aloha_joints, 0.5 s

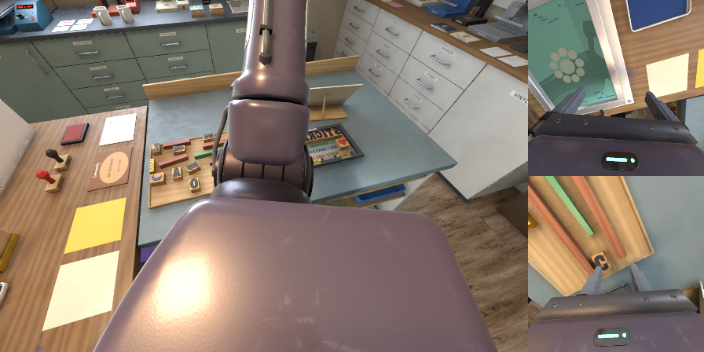R joints 2 137 -82 103 -8 34 -86, 117 -660 929, 1 0 -100, -5 -100 0, 50. L joints 121 18 -115 90 -76 29 160, 507 70 1037, 0 0 -100, 0 -100 0, 110. Torso joints 721. Base. Head -85 53. Camera 61 -77 1424, 5 -59 -80, -100 -9 0
[2.112, 0.310, -2.004, 1.571, -1.318, 0.511, 2.784, 1.00, 0.031, 2.384, -1.436, 1.803, -0.138, 0.586, -1.496, 0.46, 0.721, 0.000, 0.000, 0.000, -1.482, 0.930]

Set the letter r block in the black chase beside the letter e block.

[2.113, 0.312, -2.004, 1.574, -1.318, 0.511, 2.785, 1.00, -0.045, 2.301, -0.982, 1.760, -0.456, 0.567, -0.970, 0.46, 0.721, 0.000, 0.000, 0.000, -1.480, 0.930]
